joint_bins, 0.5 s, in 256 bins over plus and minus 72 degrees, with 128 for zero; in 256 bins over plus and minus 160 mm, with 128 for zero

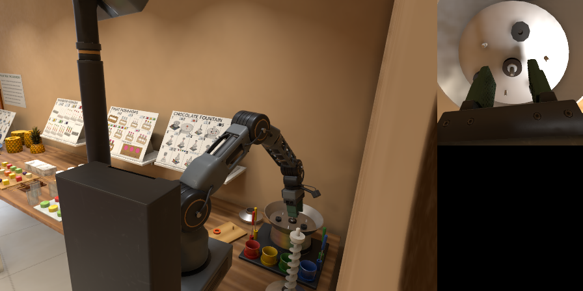R joints 21 47 85 -16 47 -89, 545 -230 167, -4 -20 -98, -98 20 0, 48. Torso joints 580. Base. Camera -481 -359 727, 86 42 -28, 44 -90 4

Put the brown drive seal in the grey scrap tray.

128 133 127 127 124 130 130 128 128 128 128
